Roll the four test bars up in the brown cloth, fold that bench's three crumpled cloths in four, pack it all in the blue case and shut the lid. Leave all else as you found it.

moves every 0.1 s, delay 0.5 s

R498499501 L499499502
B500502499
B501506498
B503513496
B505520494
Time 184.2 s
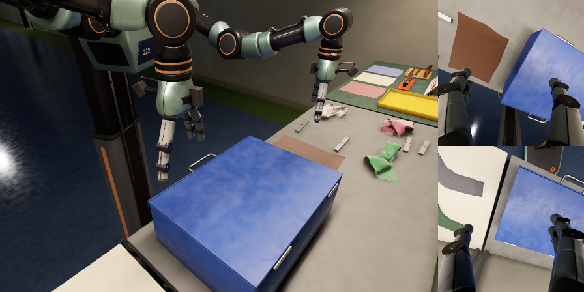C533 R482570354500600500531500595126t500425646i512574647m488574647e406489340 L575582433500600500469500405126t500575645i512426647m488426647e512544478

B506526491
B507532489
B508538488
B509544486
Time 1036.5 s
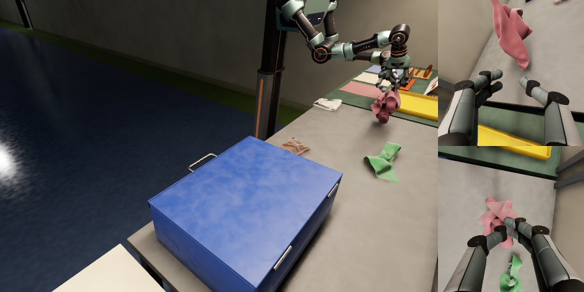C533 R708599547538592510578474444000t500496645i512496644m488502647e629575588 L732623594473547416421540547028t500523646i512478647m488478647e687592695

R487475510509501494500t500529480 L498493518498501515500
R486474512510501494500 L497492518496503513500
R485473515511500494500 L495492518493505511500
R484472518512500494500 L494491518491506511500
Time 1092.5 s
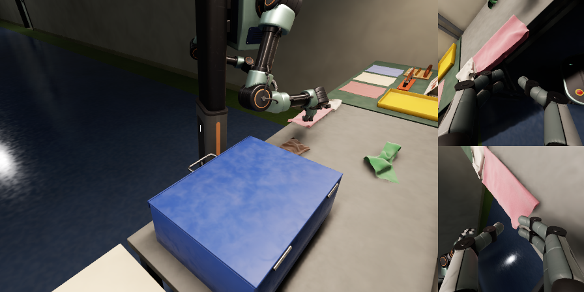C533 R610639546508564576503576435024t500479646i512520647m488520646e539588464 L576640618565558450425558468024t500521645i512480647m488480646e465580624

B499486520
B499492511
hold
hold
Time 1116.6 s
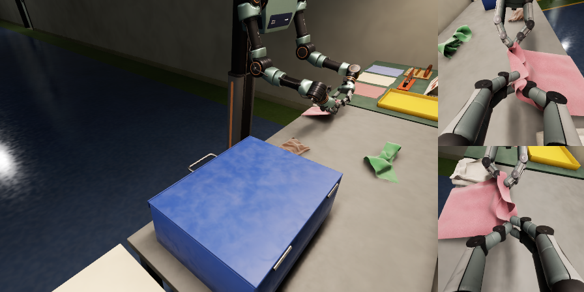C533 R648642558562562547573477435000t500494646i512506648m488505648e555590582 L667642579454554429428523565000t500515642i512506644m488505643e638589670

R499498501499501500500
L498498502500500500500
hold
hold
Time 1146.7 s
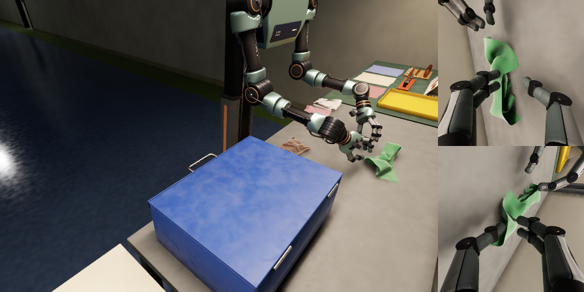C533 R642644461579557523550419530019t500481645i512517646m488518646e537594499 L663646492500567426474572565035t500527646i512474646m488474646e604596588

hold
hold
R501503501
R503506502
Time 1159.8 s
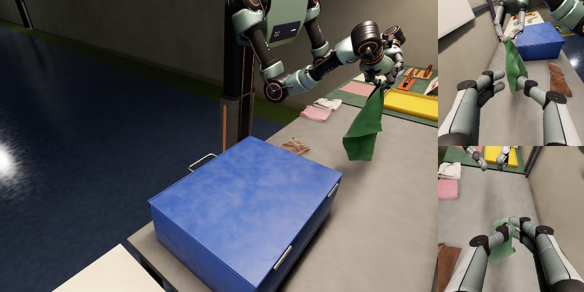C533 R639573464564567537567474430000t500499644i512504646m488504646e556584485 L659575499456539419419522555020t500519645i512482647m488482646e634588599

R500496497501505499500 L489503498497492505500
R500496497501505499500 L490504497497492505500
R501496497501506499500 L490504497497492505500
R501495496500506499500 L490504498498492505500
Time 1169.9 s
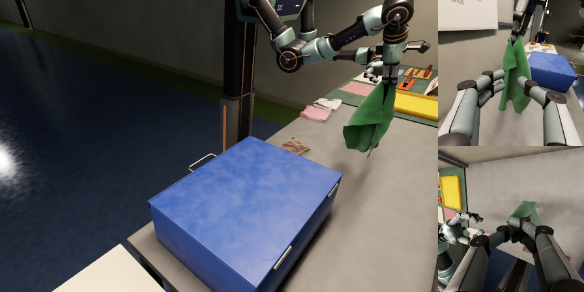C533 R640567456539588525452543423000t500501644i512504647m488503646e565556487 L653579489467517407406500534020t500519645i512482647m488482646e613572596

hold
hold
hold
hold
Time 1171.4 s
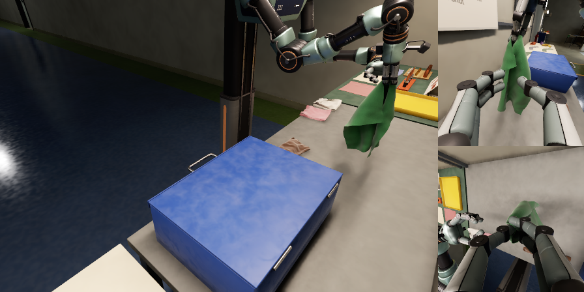C533 R640567456540588525448544427000t500501644i512504647m488503646e565556487 L653579489467517407406500534020t500519645i512482647m488482646e613572596

R499499501506512503500
R500499501506512503500
R500499502506513503500
R500499502505513502500
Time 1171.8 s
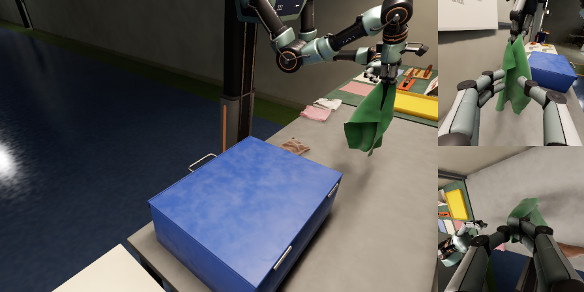C533 R640567457541588525435547441000t500501644i512503646m488503646e564556488 L653579489467517407406500534020t500519645i512482647m488482646e613572596

R499499502505512502500t500526482
R499499501506512502500
R499499501506512503500
R499499501506512503500
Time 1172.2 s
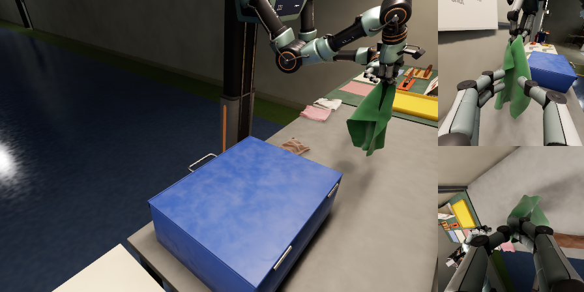C533 R640567457541588525424548457000t500501643i512503646m488503646e565556488 L653579489467517407406500534020t500519645i512482647m488482646e613572596

R500499501506512503500
R499499501505512502500
R499499502505512502500
R499499502506512503500
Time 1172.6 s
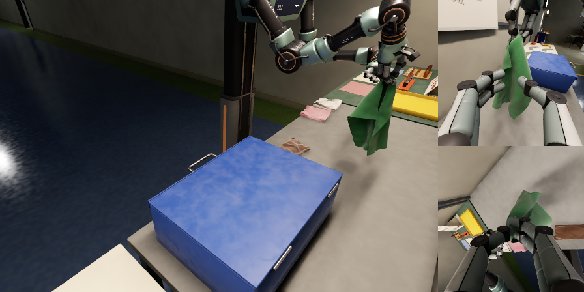C533 R641567457543587525416548476000t500501643i512504646m488503646e564557488 L653579489467517407406500534020t500519645i512482647m488482646e613572596

R499499501506512503500
R499499501506512503500
R499499501506512502500
R500499501506512502500
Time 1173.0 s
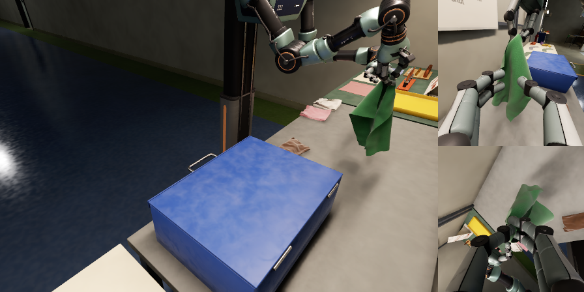C533 R641567458544587524412546494000t500502643i512504646m488503646e564557489 L653579489467518407406500534020t500519645i512482647m488482646e613572596

R499499501506512502500
R499499501504508502500
hold
hold
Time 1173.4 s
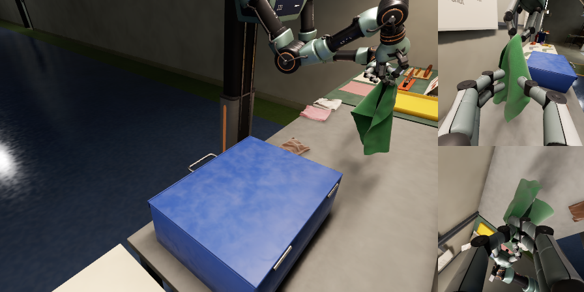C533 R641567458544586524410542514000t500502643i512504646m488503646e564557490 L653579489467517407406500534020t500519645i512482647m488482646e613572596

hold
hold
hold
hold
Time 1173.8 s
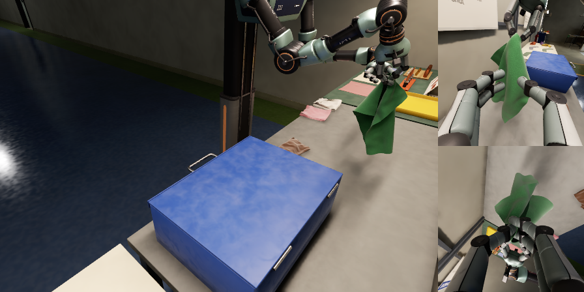C533 R641567458545586524412538528000t500502643i512504647m488503646e564557490 L653579489467517407406500534020t500519645i512482647m488482646e613572596

hold
hold
hold
hold
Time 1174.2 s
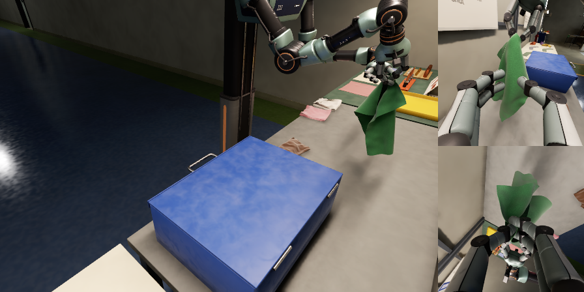C533 R641567458545586524412538528000t500502643i512504647m488503646e564557490 L653579489467517407406500534020t500519645i512482647m488482646e613572596

hold
hold
hold
hold
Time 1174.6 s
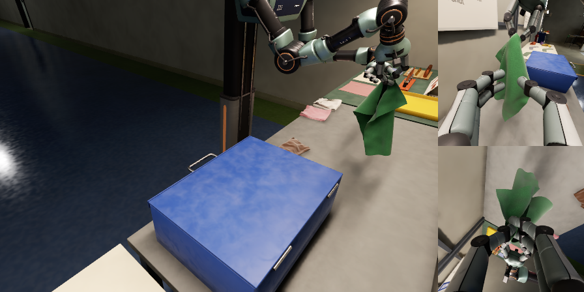C533 R641567458545586524412538528000t500502643i512504647m488503646e564557490 L653579489467517407406500534020t500519645i512482647m488482646e613572596

hold
hold
hold
hold
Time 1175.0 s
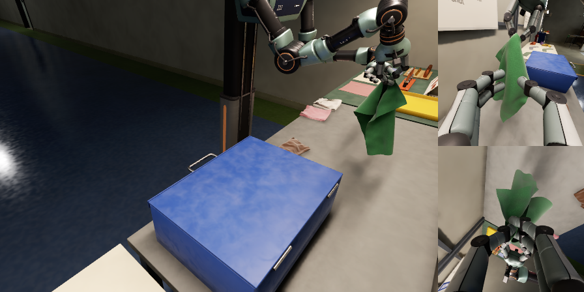C533 R641567458545586524412538528000t500502643i512504647m488503646e564557490 L653579489467517407406500534020t500519645i512482647m488482646e613572596

hold
hold
hold
hold
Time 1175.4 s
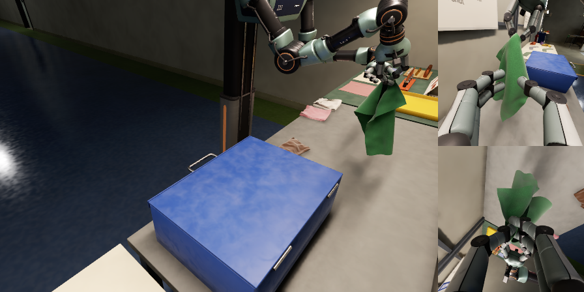C533 R641567458545586524412538528000t500502643i512504647m488503646e564557490 L653579489467517407406500534020t500519645i512482647m488482646e613572596

hold
hold
hold
hold
hold
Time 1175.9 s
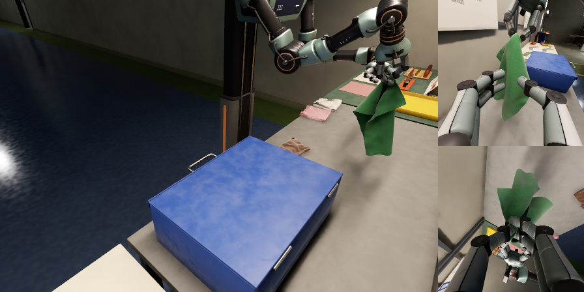C533 R641567458545586524412538528000t500502643i512504647m488503646e564557490 L653579489467517407406500534020t500519645i512482647m488482646e613572596

hold
hold
hold
R499500501499496499500 L501499501500501499500
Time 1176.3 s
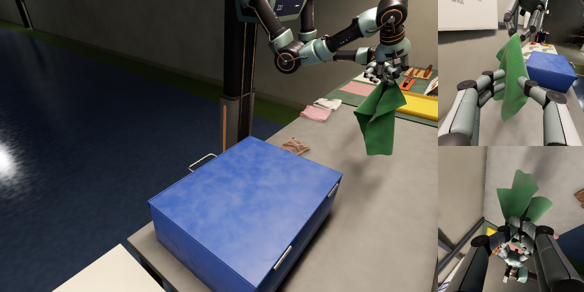C533 R641567458545586524412538528000t500502643i512504647m488503646e564557490 L653579489467517407406500534020t500519645i512482647m488482646e613572596

R499500501498492498500 L504500501500502499500
R499500500497490498500 L505501501500502500500
R499500500497490498500 L505501501500502500500
R499500500497490497500 L505501501500502500500
R499501501497490497500 L505500501500502500500
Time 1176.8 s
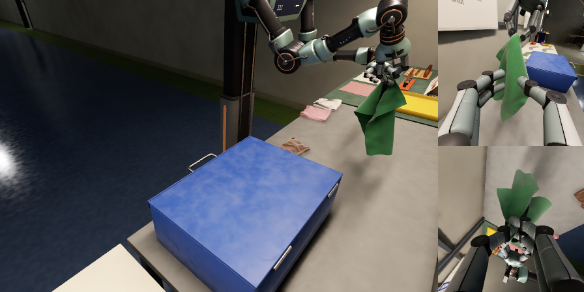C533 R641567458545586525412539526000t500502643i512504647m488503646e564557490 L653579489466518407406500534020t500519645i512482647m488482646e613572596

R498501501497490497500 L504500501500502500500
R498500500497490498500 L504500501500502500500
R499500500497490498500 L505500501500502500500
R499500500497489497500 L505501501500503500500
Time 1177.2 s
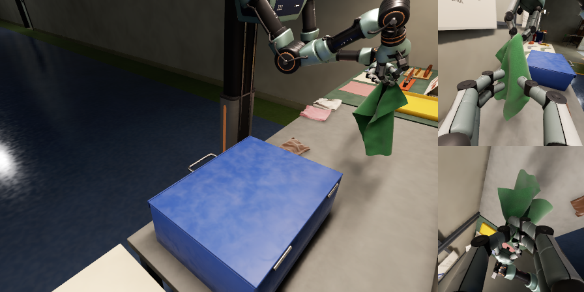C533 R641568458544586527410543512000t500502643i512504647m488503646e563557488 L656580489464518409407500537020t500519645i512482647m488482646e617571595

R499501500498489497500 L505501501
R499500500498490497500 L505500501500502500500
R499500500497490497500 L504501501500502500500
R498500501497490497500 L504500501500502500500
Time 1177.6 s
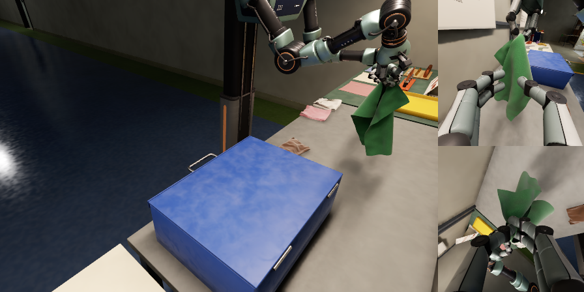C533 R641568458543585530411546496000t500502643i512504647m488504646e564557487 L658580490461518410408500540020t500519645i512482647m488482646e620570594

R498500501498490497500 L505500501500502500500
R499500501498489497500 L505500501500502499500
R499501500497489497500 L505501501500502499500
R499501500497491497500 L504500501500502500500
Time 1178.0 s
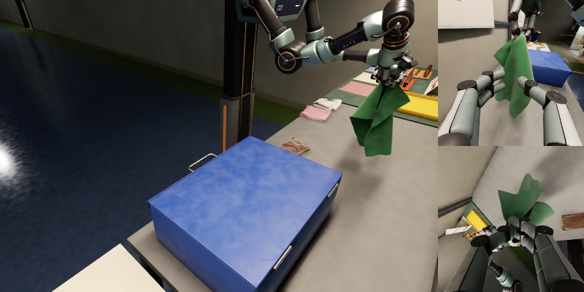C533 R641569458542585533415549481000t500502643i512504647m488504646e563556485 L660581490458517411410500543020t500519645i512482647m488482646e624569593

R499500500499494498500 L502500501
hold
hold
hold
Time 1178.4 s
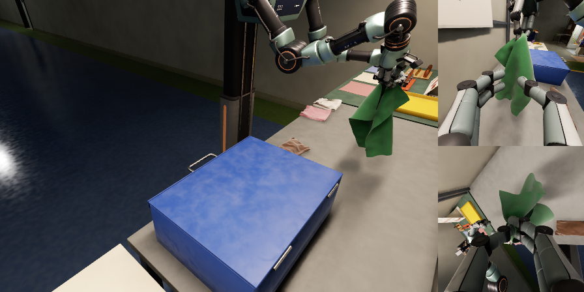C533 R641569458540584536421552467000t500502643i512503647m488504646e564556483 L663582490455518412411500545020t500519645i512482647m488482646e627568591

hold
hold
hold
hold
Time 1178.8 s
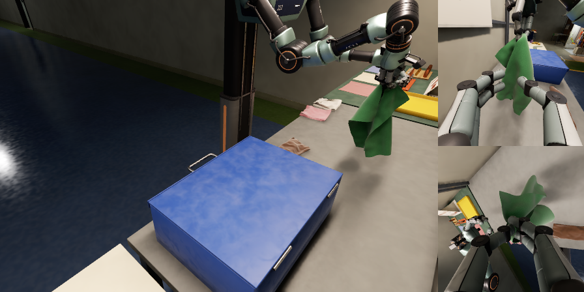C533 R641570458539584537424553463000t500503643i512503647m488504646e564555483 L664582490454517413411500547020t500519645i512482647m488482646e628568591

hold
hold
hold
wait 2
R498500501498496498500 L500500500500501500500
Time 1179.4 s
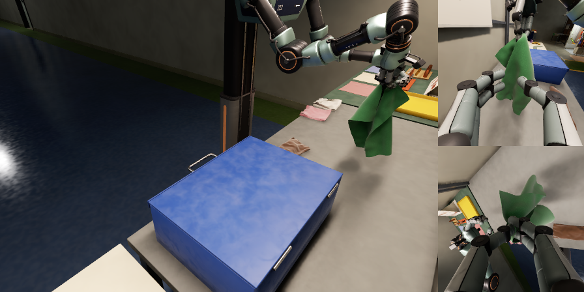C533 R641570458539584537423553463000t500503643i512503647m488504646e564555483 L664582490454517413411500546020t500519645i512482647m488482646e628568591

R498500502497493497500 L500500499500503500500
R498501502496491496500 L501500499500503500500
R499501502496491497500 L501501499500503500500
R498501502497491497500 L501501499500503499500
R498501502497491497500 L501501499500503499500
R498501502496491496500 L501500500500503500500
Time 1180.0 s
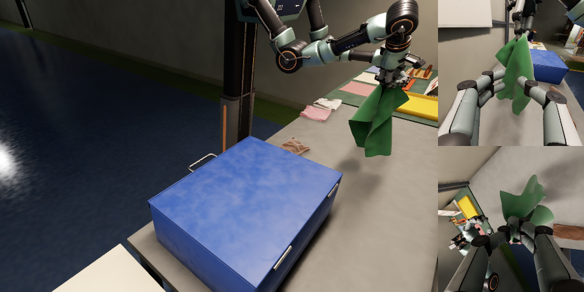C533 R641570458540584537426553459000t500503643i512503647m488504646e563555483 L664582490453517413412500547020t500519645i512482647m488482646e629567590

R498501503496491496500 L501500499
R498501503497491496500 L501501500500502500500
R498501502497491497500 L501500499500503500500
R498501502497491497500 L501500499500503500500
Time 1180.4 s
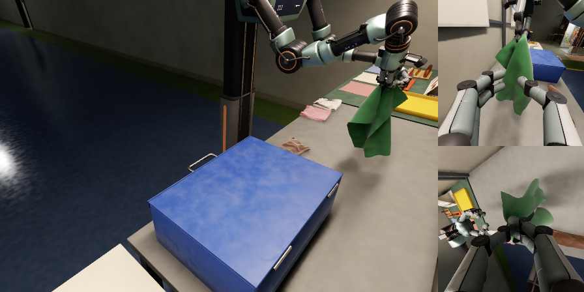C533 R641571459539584538433554449000t500503643i512503646m488504646e563556483 L665583490450517415414500551020t500519645i512482647m488482646e631566588

R499501502496491496500 L501501499500503500500
R499501502496491496500 L501501499500503499500
R498501502497491497500 L501500499500503499500
R498501502497491497500 L501500500500503500500
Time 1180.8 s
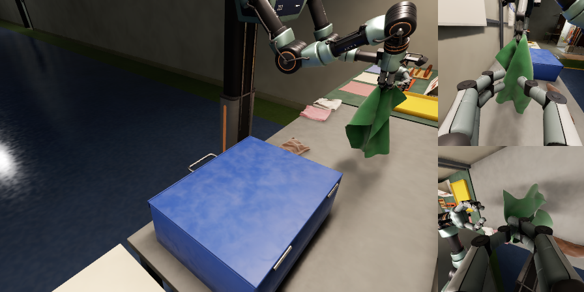C533 R641571460538584539444555437000t500503643i512503646m488505646e563556484 L666584489446517417416500554020t500519645i512482647m488482646e634564585

R498501502497491496500 L501501500500503500500
R498501503497491496500 L501501499
R498501502497491496500 L501500499500502500500
R499501502496491496500 L501501499500503500500
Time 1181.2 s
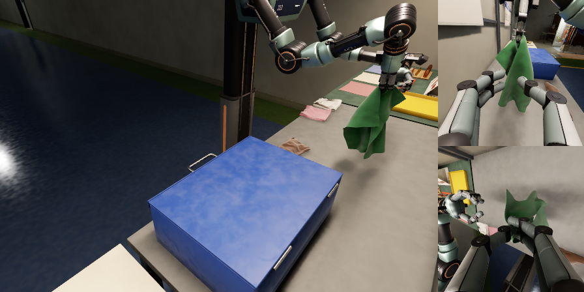C533 R641572460537584539456553428000t500503643i512503646m488505646e563556484 L667584489443517420419500558020t500519645i512482647m488482646e636562582

R499501502496491496500 L501500499500503500500
R498501503497491497500 L501500499501503500500
R498501503497491497500 L501500500500503499500
R498500502497491496500 L500501500500503499500
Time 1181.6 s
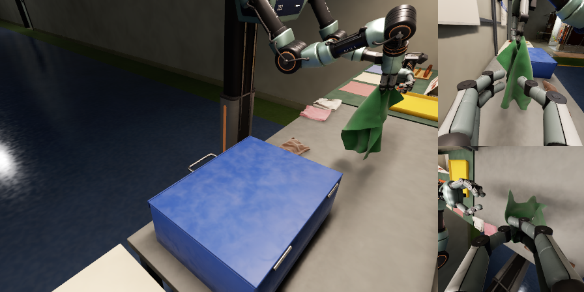C533 R641573461537584541468552421000t500503643i512503646m488505646e563556485 L668585488440517422421500561020t500519645i512482647m488482646e639560579

R498500502497492496500 L500501499500502500500
R498500501498495498500
hold
hold
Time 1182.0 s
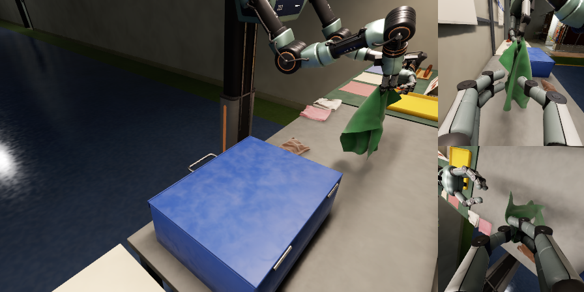C533 R640574462535584541482549415000t500503643i512503646m488505647e563556485 L669586488436517425424500565020t500519645i512482647m488482646e642557576

hold
hold
hold
hold
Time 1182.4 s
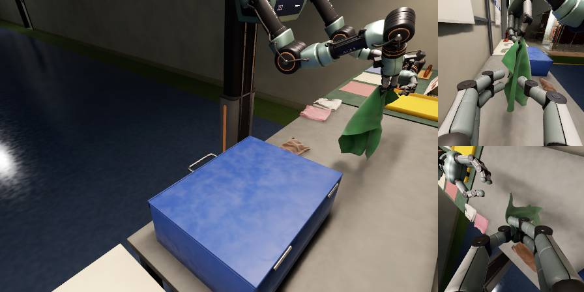C533 R640575462535584542491547412000t500503643i512503646m488505647e563556485 L669586487435517426425500566020t500519645i512482647m488482646e643555574

hold
hold
R499499501
hold
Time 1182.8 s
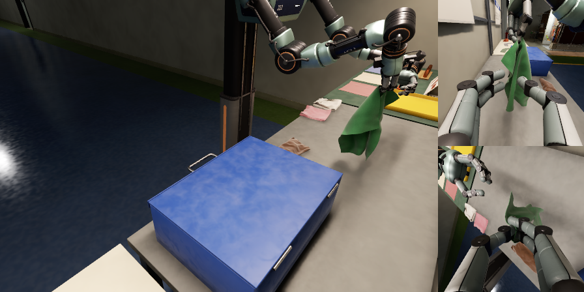C533 R640575462535584542491547412000t500503643i512503646m488505647e563556485 L669586487435517426425500566020t500519645i512482647m488482646e643556574

hold
hold
hold
hold
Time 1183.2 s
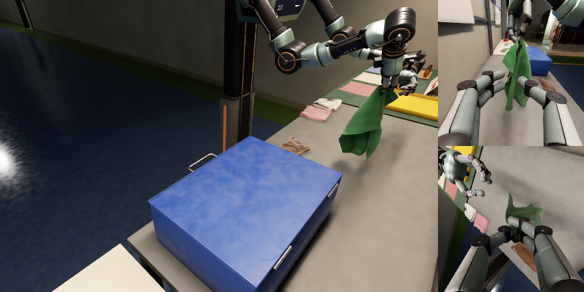C533 R640575462535584542491547412000t500503643i512503646m488505647e563556485 L669586487435517426425500566020t500519645i512482647m488482646e643556574

hold
hold
L498498496502501500500
L497498490505501500500
L496497487506501499500
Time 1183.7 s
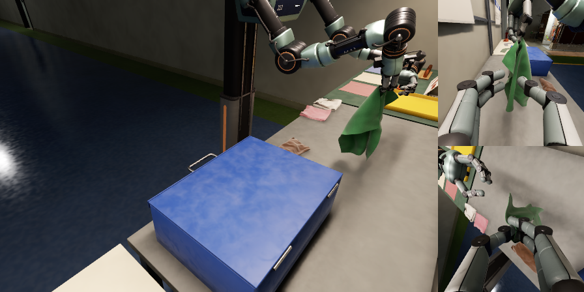C533 R640575462535584542491547412000t500503643i512503646m488505647e563556485 L669586487435517426425500566020t500519645i512482647m488482646e643556574

L496498487506500499500
L497498487505500500500
L496498488505501500500
L496498488505501500500
L497498488505500499500
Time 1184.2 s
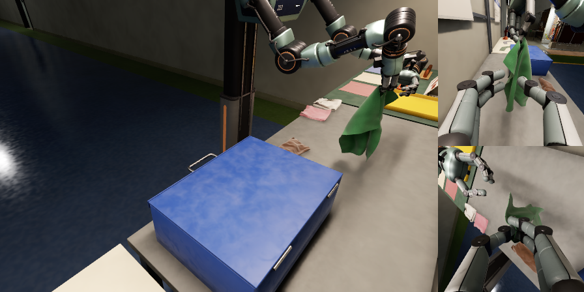C533 R640575462535584542491547412000t500503643i512503646m488505647e563556485 L668586484434521428426496567020t500519645i512482647m488482646e644554571

L496498488505500499500
L494498488504500500500
L492499490503500500500
L491499491
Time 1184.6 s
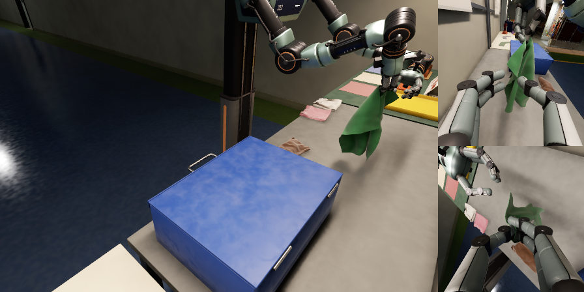C533 R640575462535584542491547412000t500503643i512503646m488505647e563556485 L668586478433526431427491567020t500519645i512482647m488482646e645551566

L491498491
L490499491
L489500493500502500500
L488500495501503501500
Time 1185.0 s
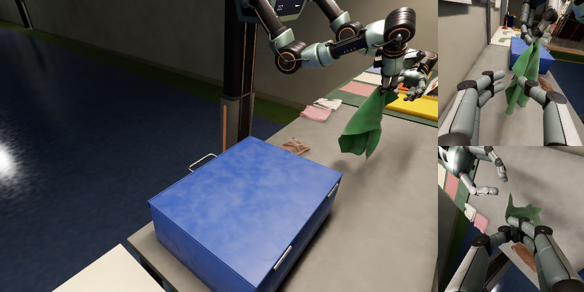C533 R640575462535584542491547412000t500503643i512503646m488505647e563556485 L666586473433531432427487567020t500519645i512482647m488482646e644548562

L487499497501505501500
L486500499501506501500
L486500500501507501500e506482487
L487500501501507501500e507480487
